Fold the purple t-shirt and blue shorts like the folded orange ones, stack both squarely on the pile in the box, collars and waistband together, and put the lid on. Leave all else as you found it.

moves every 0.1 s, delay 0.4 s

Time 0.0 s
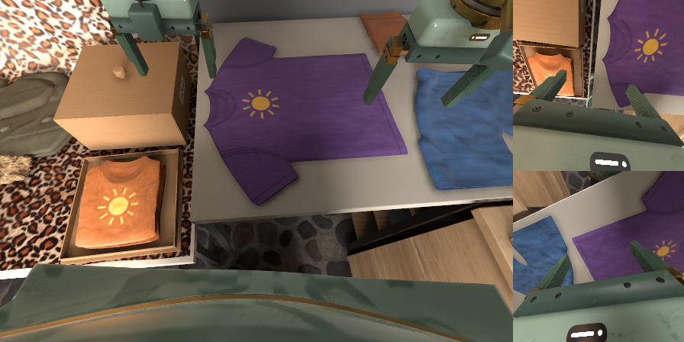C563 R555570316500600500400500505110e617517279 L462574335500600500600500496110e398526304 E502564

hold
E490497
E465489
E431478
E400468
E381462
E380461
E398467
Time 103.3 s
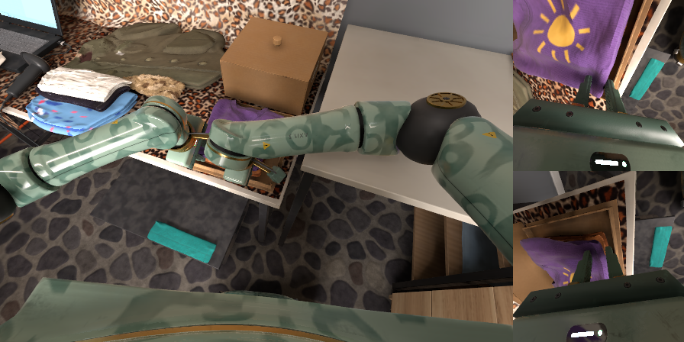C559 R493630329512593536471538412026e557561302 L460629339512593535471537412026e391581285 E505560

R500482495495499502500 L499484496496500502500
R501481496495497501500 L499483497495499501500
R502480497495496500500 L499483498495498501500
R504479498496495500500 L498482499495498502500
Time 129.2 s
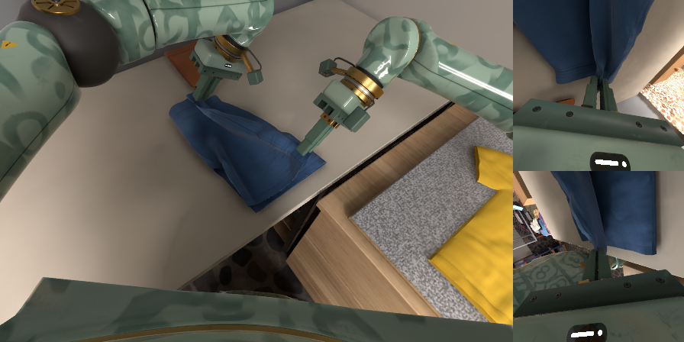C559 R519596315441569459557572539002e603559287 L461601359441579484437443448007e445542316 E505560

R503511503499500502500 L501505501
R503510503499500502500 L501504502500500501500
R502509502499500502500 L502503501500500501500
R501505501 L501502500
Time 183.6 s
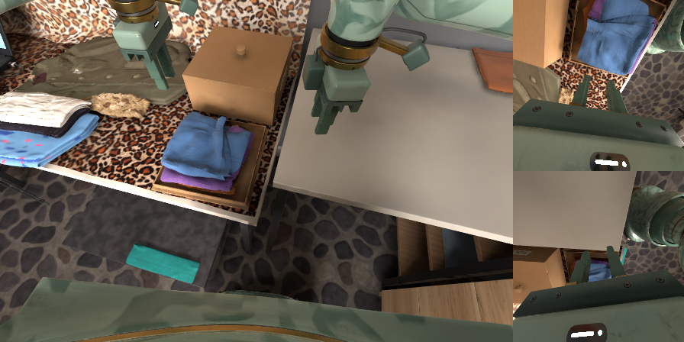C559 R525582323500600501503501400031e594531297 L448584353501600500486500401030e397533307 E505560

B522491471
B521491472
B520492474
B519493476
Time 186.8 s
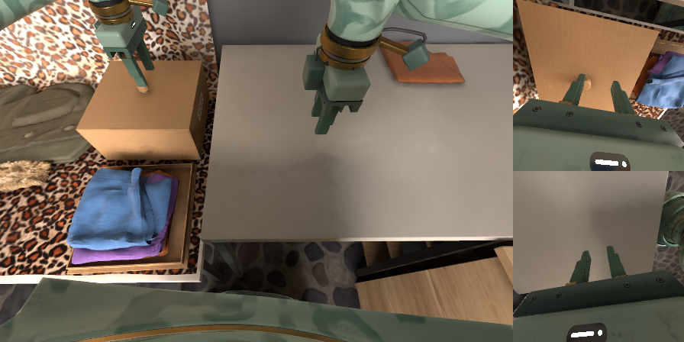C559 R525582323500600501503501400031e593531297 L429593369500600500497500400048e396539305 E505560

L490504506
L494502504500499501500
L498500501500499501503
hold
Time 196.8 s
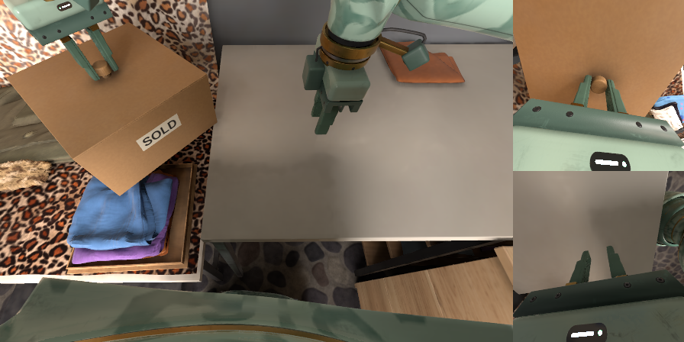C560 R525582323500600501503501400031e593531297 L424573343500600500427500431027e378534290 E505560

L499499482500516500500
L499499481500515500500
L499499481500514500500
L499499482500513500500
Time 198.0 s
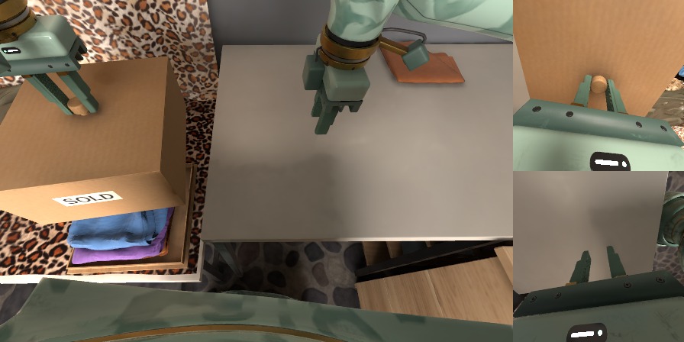C559 R525582323500600501503501400031e593531297 L423573320500600500401500490027e368536277 E505560

L499505486
L500506487
L500506487
L499505488
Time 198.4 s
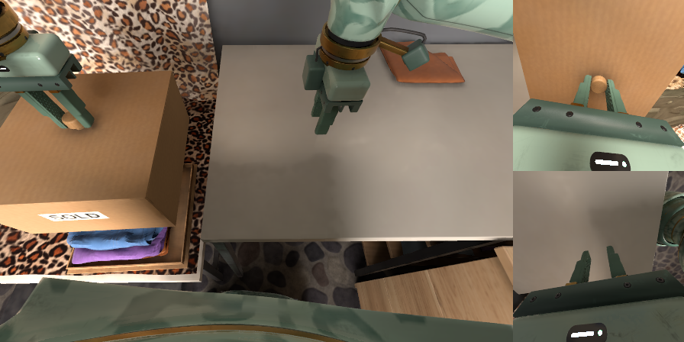C559 R525582323500600501503501400031e593531297 L423574313500600500400500496027e366536273 E505560

L499505489
L500505490
L500505491
L500505491
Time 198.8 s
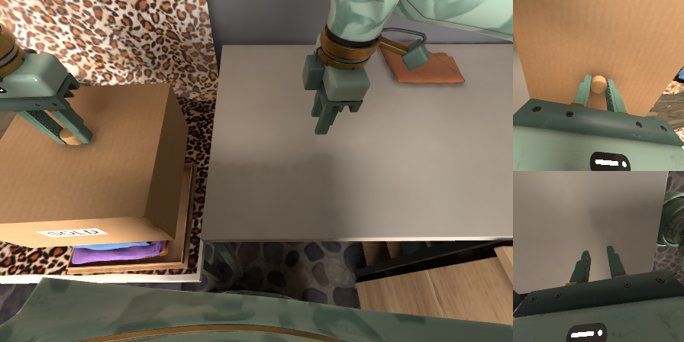C559 R525582323500600501503501400031e593531297 L423577308500600500400500496027e364537269 E505560

L499504492
L499503493
hold
L500500498
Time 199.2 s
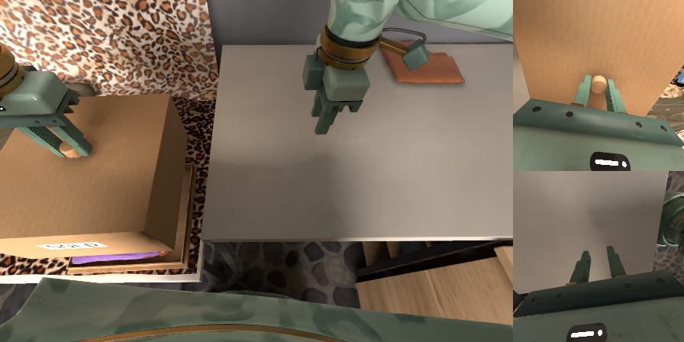C559 R525582323500600501503501400031e593531297 L423580304500600500400500496027e363537266 E505560

hold
hold
hold
L500501500
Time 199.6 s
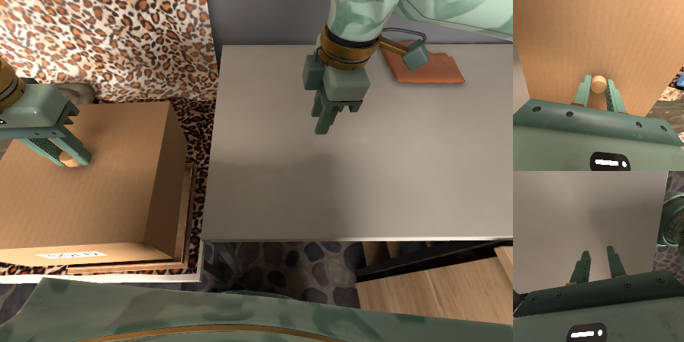C559 R525582323500600501503501400031e593531297 L422581302500600500400500496027e362538264 E505560

L499504500
L498505500
L498504499
L499504499
L499505500
L499505500
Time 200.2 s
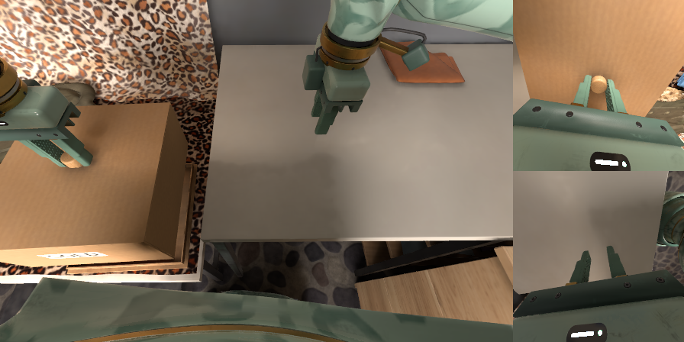C559 R525582323500600501503501400031e593531297 L422583302500600500400500496027e362538263 E505560

L499504499
L500504499
L500505499
L500505500
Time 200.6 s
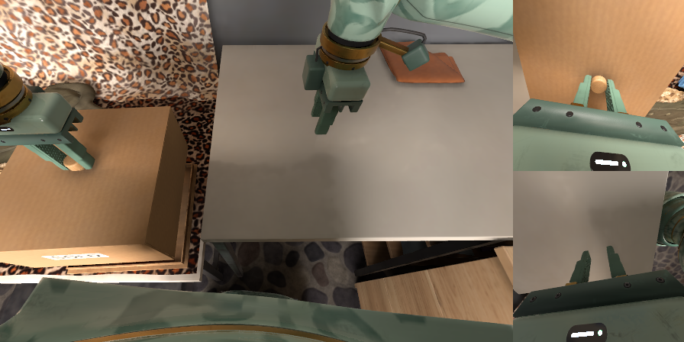C559 R525582323500600501503501400031e593531297 L421585302500600500400500496027e362538263 E505560

L500505500
L500504500
L501504499
L500505499
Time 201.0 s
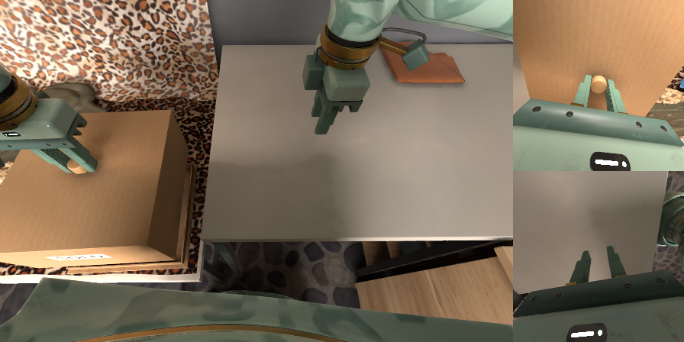C559 R525582323500600501503501400031e593531297 L421588302500600500400500496027e362539262 E505560

L500505499
L500505499
L500505499
L500505499
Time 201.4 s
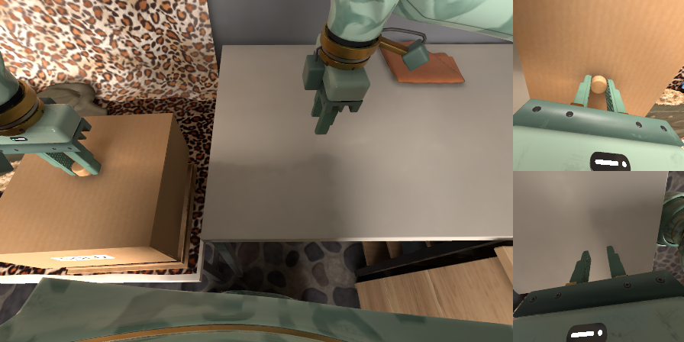C559 R525582323500600501503501400031e593531297 L421590302500600500400500496027e362539262 E505560

L500504500
L500504500
L500505500
L500505499
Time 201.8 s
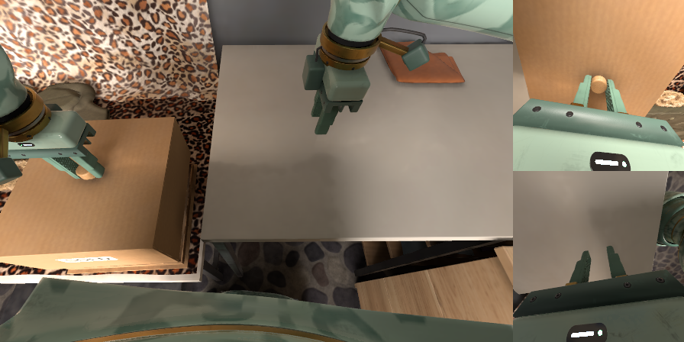C559 R525582323500600501503501400031e593531297 L421593302500600500400500496027e362540262 E505560

L500504499
L500504500
L500505500
L500505499
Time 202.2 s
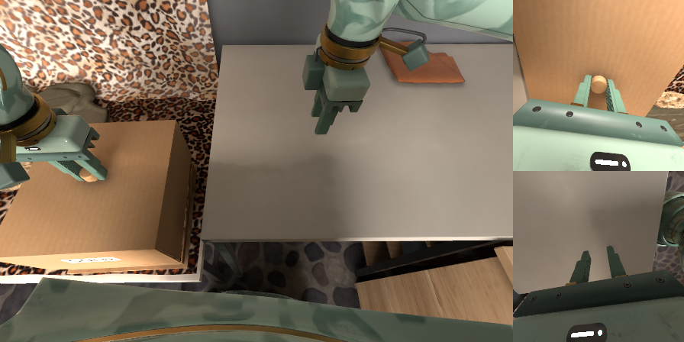C559 R525582323500600501503501400031e593531297 L421595302500600500400500496027e362541262 E505560

L500505499
L501505499
L501505500
L500504499
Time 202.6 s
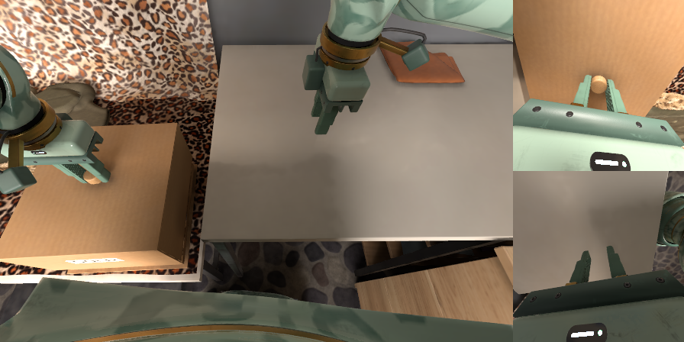C559 R525582323500600501503501400031e593531297 L421597302500600500400500496027e362541262 E505560

L499502499
hold
hold
L501499500
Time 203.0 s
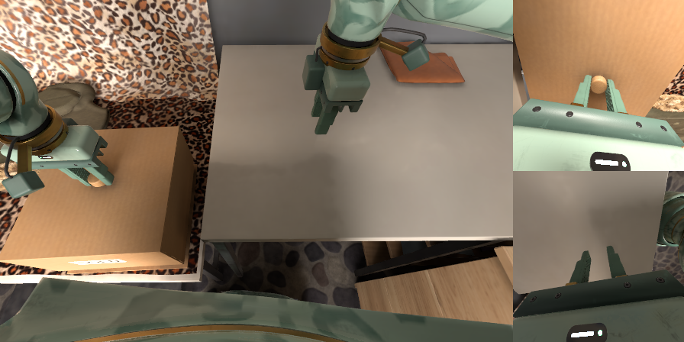C559 R525582323500600501503501400031e593531297 L421600302500600500400500496027e362542262 E505560

L501500500
L500501500
L500502499
L500502499
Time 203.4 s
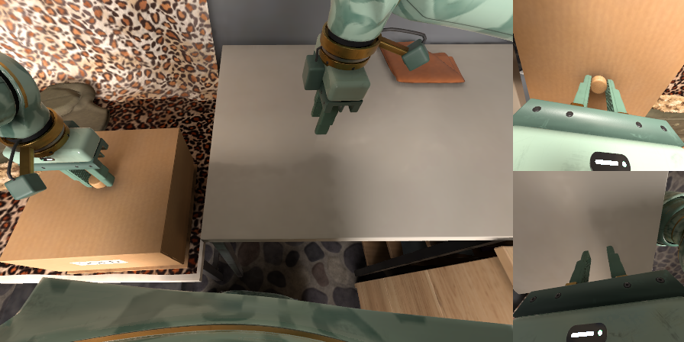C559 R525582323500600501503501400031e593531297 L421601302500600500400500496027e362542262 E505560

L500502499
L500502500
L500502500
L500502499
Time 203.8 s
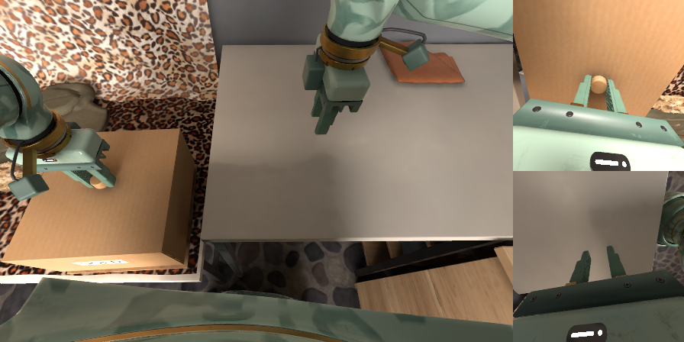C559 R525582323500600501503501400031e593531297 L421602302500600500400500496027e362542262 E505560

L500502499
L500502499
L500502500
L500502500
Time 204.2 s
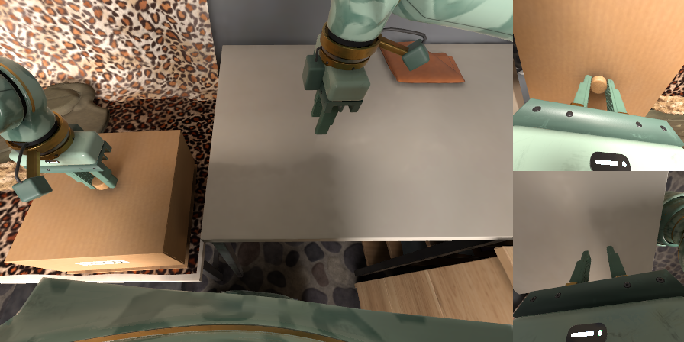C559 R525582323500600501503501400031e593531297 L421603302500600500400500496027e362543262 E505560

L500502499
L500502499
L500502499
L500502500
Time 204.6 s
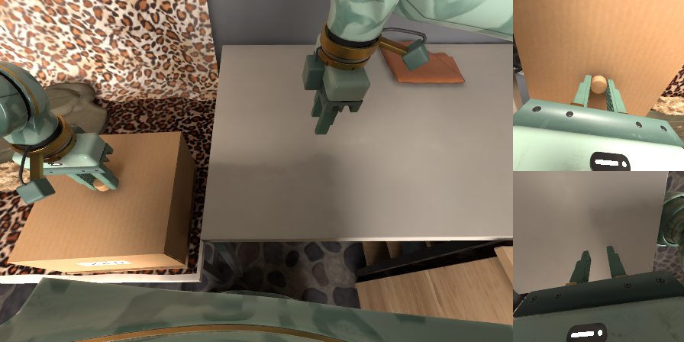C559 R525582323500600501503501400031e593531297 L421604302500600500400500496027e362543262 E505560

L500502500
L500502499
L500502499
L500499500
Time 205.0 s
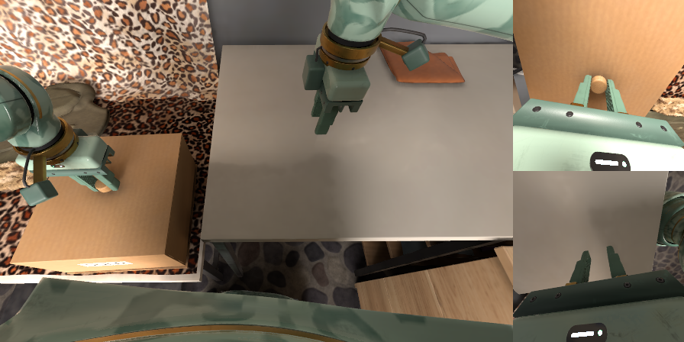C559 R525582323500600501503501400031e593531297 L421606302500600500400500496027e362543262 E505560

hold
hold
hold
hold
hold
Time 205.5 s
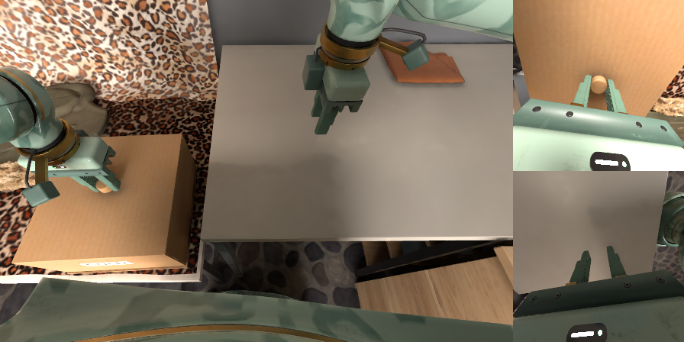C559 R525582323500600501503501400031e593531297 L421606302500600500400500496027e362543262 E505560

hold
L501500499
L501501499
L500503499
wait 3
L500502499
hold
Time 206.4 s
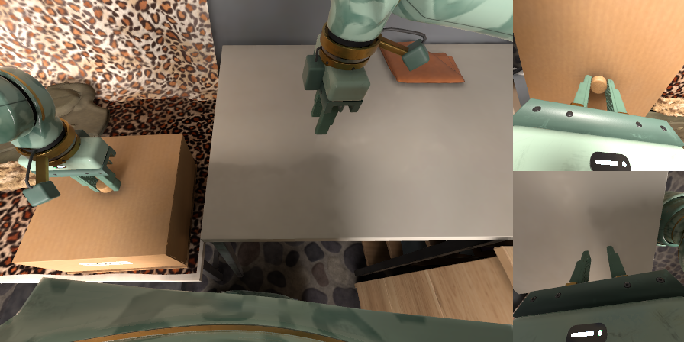C559 R525582323500600501503501400031e593531297 L421606302500600500400500496027e362544262 E505560

hold
hold
L500503499
hold
hold
L500502499
hold
hold
hold
L500503499
hold
hold
hold
L500505499
L500506499
L500507499
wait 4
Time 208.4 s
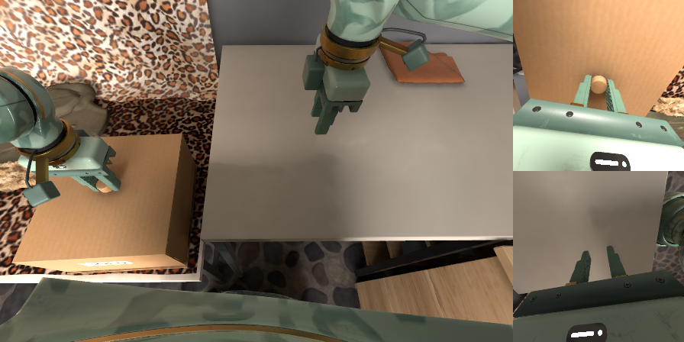C559 R525582323500600501503501400031e593532298 L421606302500600500400500496027e362544263 E505560

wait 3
L500508499
hold
L500507499
hold
hold
L500500500
L500501499500500500528
hold
hold
L500500500
hold
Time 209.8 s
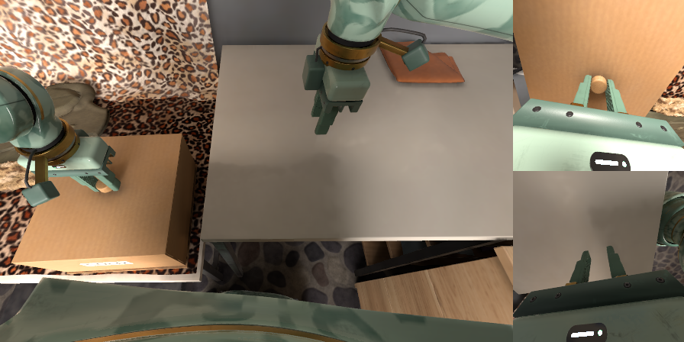C560 R525582323500600501503501400031e593531297 L421606302500600500400500496027e362543262 E505560

hold
hold
hold
L500493500
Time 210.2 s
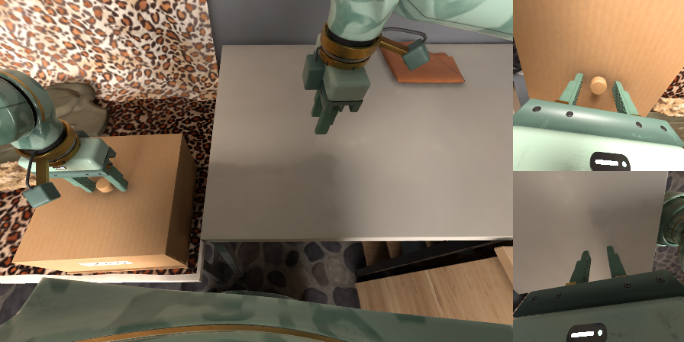C559 R525582323500600501503501400031e593531297 L421606302500600500400500496055e362544262 E505560

L500485500500500500503
L500481500
L500480500
L501479501
L501478502499500500504
L501479503499499500500
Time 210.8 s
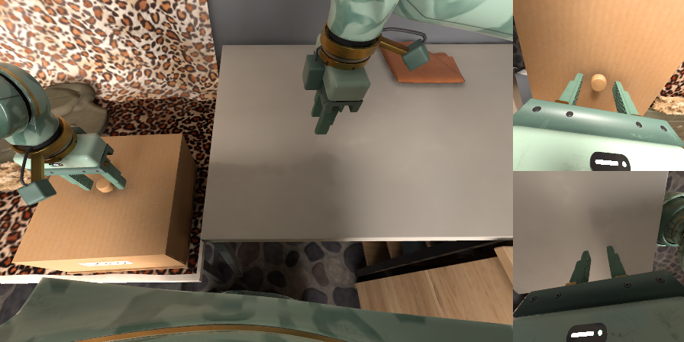C559 R525582323500600501503501400031e593531297 L421602302500600500400500496058e362542262 E505560

L501480504500498500500
L502480506500496500500
L503480508500494500506
L505481511500493500500
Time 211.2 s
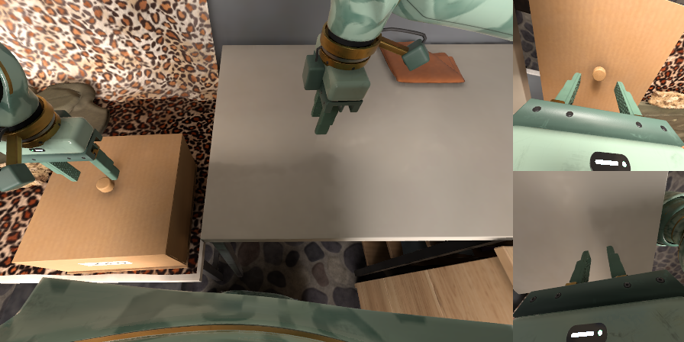C559 R525582323500600501503501400031e593531297 L421593303500600500400500496062e362541263 E505560

L506481514500492500503
L508482517500493500500
L509483518500493500500
L510485520500493500500
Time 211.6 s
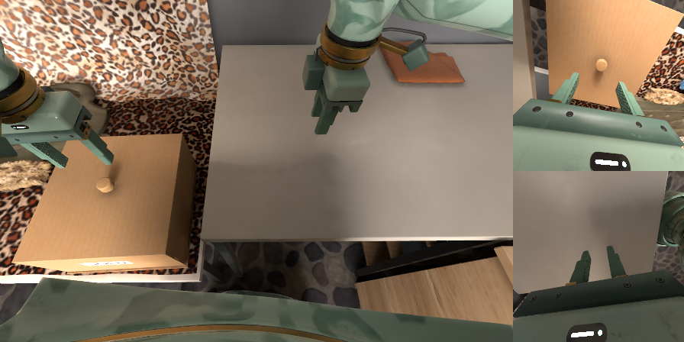C559 R525582323500600501503501400031e593531297 L422585306500600500401500488068e364539267 E505560

L510486521500493500505
L511487522500494500500
L511489522500494500500
L511491521500494500500
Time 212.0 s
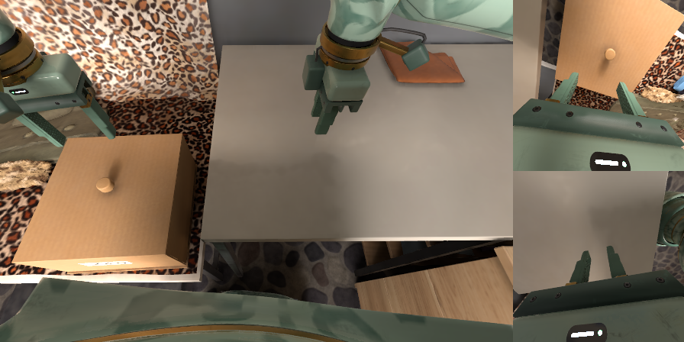C559 R525582323500600501503501400031e593531297 L426577313500600500403500478071e368538276 E505560

L510492521500495501504
L509493520501496501500
L509495517501496500500
L505497509
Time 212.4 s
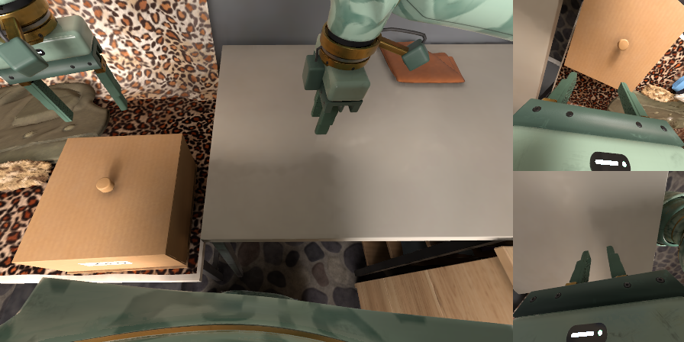C559 R525582323500600501503501400031e593531297 L430572323500600500405500468076e374536286 E505560

L501498503
L500499500
hold
hold
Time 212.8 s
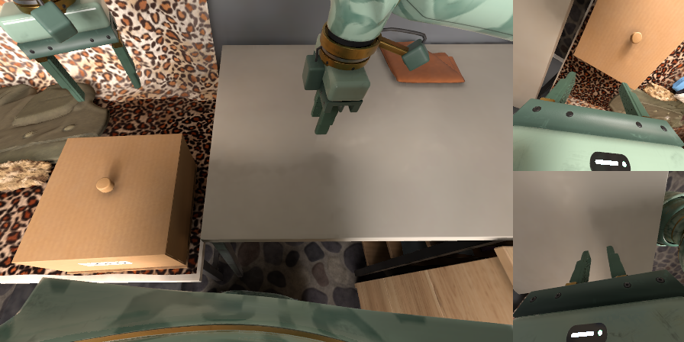C560 R525582323500600501503501400031e593531297 L434570331500600500407500462080e378534291 E505560

hold
hold
hold
hold
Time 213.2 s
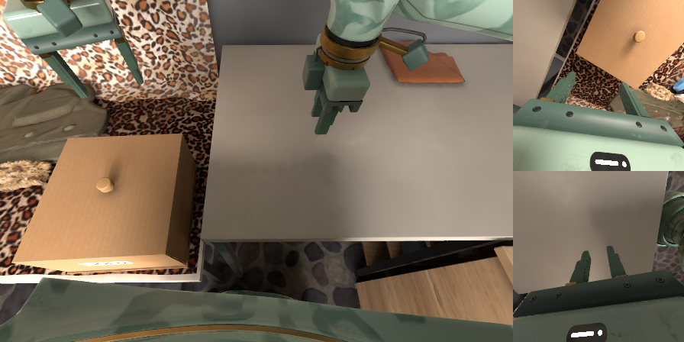C559 R525582323500600501503501400031e593531297 L434570332500600500407500462080e379534291 E505560

hold
hold
hold
hold
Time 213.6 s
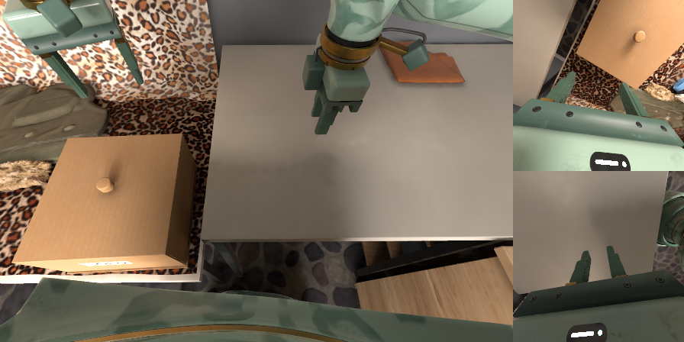C559 R525582323500600501503501400031e593531297 L434570332500600500407500462080e379534291 E505560

hold
hold
hold
hold
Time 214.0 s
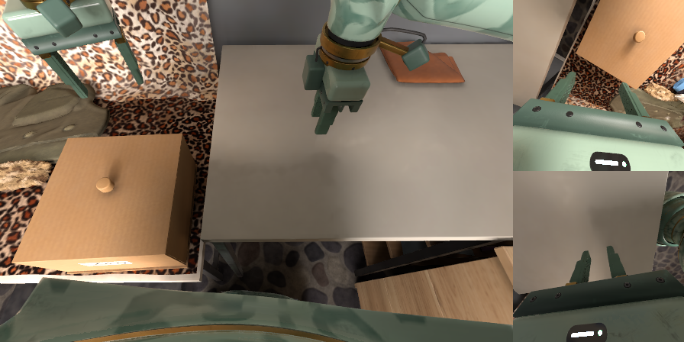C559 R525582323500600501503501400031e593531297 L434570332500600500407500462080e379534291 E505560

done
